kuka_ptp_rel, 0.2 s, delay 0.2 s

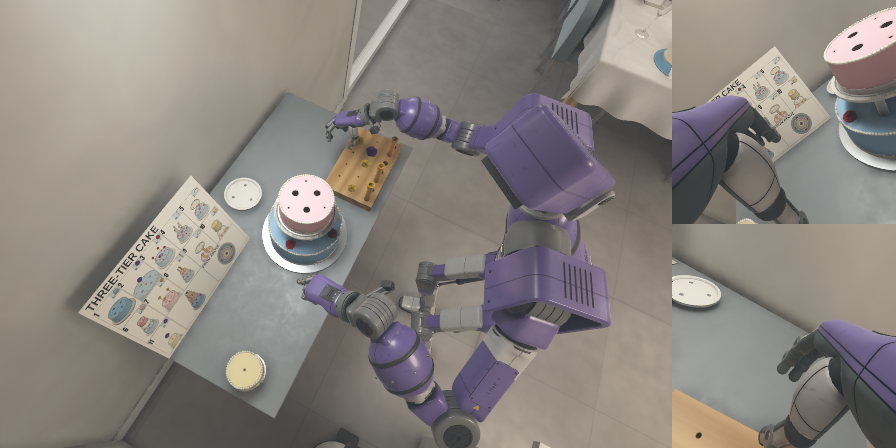R joints 34 36 1 102 34 -69 21, 530 -340 855, 8 16 -98, 98 -20 4, 58, tips 15 10 124, 24 83 125, 6 83 125, -10 40 66. L joints 39 50 -9 129 48 -74 17, 476 221 974, 17 -6 -98, -92 35 -18, 70, tips 15 12 123, 15 -101 125, 6 -44 74, -10 -40 66. Torso joints 443. Base. Camera 455 477 1901, 2 -44 -90, -97 -22 8

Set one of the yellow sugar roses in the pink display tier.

R: PTP_REL {A1 -3.73, A2 -0.43, A3 4.24, A4 -0.85, A5 -1.01, A6 0.53, A7 -4.26}
R: GRIP(58.5)
L: PTP_REL {A1 0.08, A2 0.02, A3 0.03, A4 0.05, A5 0.05, A6 -0.07, A7 0.03}
L: GRIP(70.0)
